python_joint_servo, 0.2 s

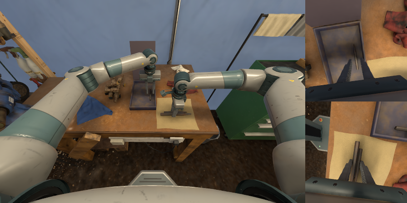R joints 83 35 -98 117 -101 82 -8, 513 -134 69, 0 0 -100, 100 1 0, 32. L joints 78 12 -82 76 -103 93 -117, 678 17 98, 0 0 -100, 1 -100 0, 32. Torso joints 772. Base. Head 0 50. Camera 135 -1 640, 64 0 -77, 0 -100 0
right.servo_j([1.446, 0.614, -1.714, 2.043, -1.766, 1.425, -0.134])
right.gripper.move(0.032)
left.servo_j([1.364, 0.218, -1.427, 1.326, -1.796, 1.616, -2.042])
left.gripper.move(0.032)
torso.move(0.772)
base.move(0.000, 0.000, 0.000)
head.move(0.001, 0.873)

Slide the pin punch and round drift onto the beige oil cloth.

right.servo_j([1.446, 0.607, -1.713, 2.041, -1.767, 1.427, -0.129])
right.gripper.move(0.000)
left.servo_j([1.336, 0.216, -1.443, 1.315, -1.818, 1.585, -2.044])
head.move(0.004, 0.873)
